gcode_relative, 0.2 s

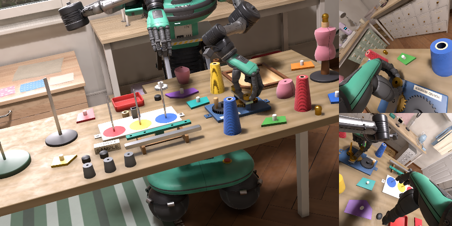R 452 -95 205, 1 -1 -100, 100 0 1, 96, tips 15 -12 123, 21 106 124, 4 106 125, -13 107 122, -28 104 102. L 666 129 65, 1 -2 -100, -55 -83 1, 21, tips 15 -27 124, 24 -63 125, 6 -65 125, -10 -41 57, -22 -41 51. Camera 2001 -187 671, -91 4 -42, 11 98 -14

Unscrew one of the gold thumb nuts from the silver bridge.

T1 G91 G1 X0.0 Y-0.1 Z0.0
T2 G91 G1 X-0.3 Y0.2 Z-0.2 A0.1 B0.0 C9.4 S6.1
T2 M100 (thumb) 1.2 -5.8 -2.9
T2 M100 (index) 0.3 1.9 -1.2
T2 M100 (middle) 0.0 1.9 -1.4
T2 M100 (ring) -0.1 -1.3 -0.5
